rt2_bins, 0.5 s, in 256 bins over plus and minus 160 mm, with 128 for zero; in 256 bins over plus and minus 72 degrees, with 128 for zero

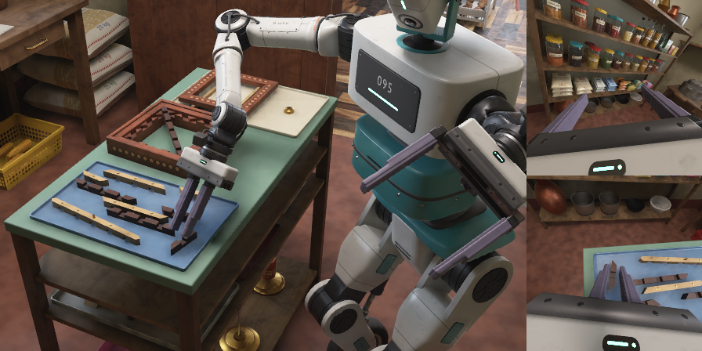R 531 -150 53, 57 26 -78, 41 -91 0, 24. L 424 424 440, 95 8 -29, 20 -88 44, 128. Base. Camera 885 931 967, -38 -73 -57, -89 45 1

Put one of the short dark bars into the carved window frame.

0 129 128 108 128 128 128 207 128 128 128 128 128 128 0 128 128 128
